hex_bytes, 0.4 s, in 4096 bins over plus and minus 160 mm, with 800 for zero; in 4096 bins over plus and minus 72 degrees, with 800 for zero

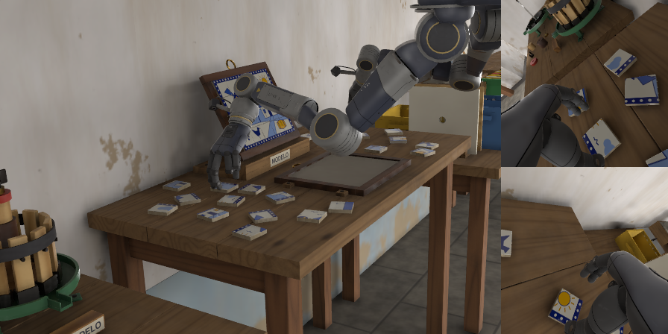R 343 442 2140, 0 100 1, -6 -1 100, 67, tips 15 6 125, 24 88 126, 6 88 125, -10 41 66, -21 39 60. L -85 459 1515, 1 100 1, 55 -2 83, 68, tips 15 -5 124, 24 -88 125, 6 -89 125, -10 -41 67, -21 -39 60. Base. Camera 522, -1 27 96, 100 5 0

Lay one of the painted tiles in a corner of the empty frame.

8008008008008008004CB8008008008008008008008008008008008008008008007FF81A8D982C7FA6DF4A0800800800800800800800800800800800800800800800800800800
